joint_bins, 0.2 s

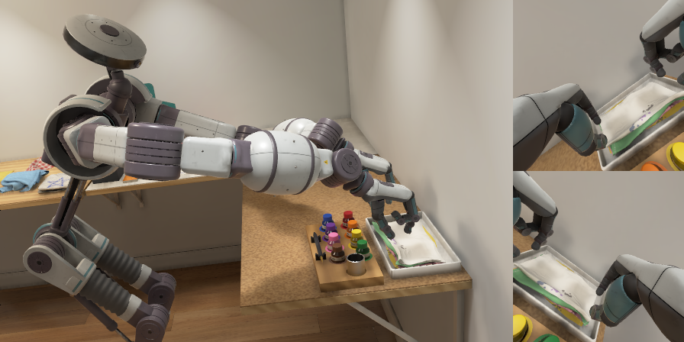R joints 138 58 -124 88 70 -30 40, 895 -423 112, 15 0 -99, 98 9 15, 12, tips 22 35 153, 23 81 154, 9 55 93. L joints 96 0 -62 73 19 -80 54, 896 -220 109, 14 -1 -99, -99 9 -14, 12, tips 22 -35 153, 23 -81 155, 9 -54 92. Torso joints 376. Base. Camera 589 -1621 759, -3 94 -34, 99 -2 -13

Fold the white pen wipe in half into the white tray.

135 133 130 135 131 120 125 27 128 128 128 128 128 128 128 128 128 131 129 129 136 131 119 129 26 128 128 128 128 128 128 128 128 128 129 128 128 128
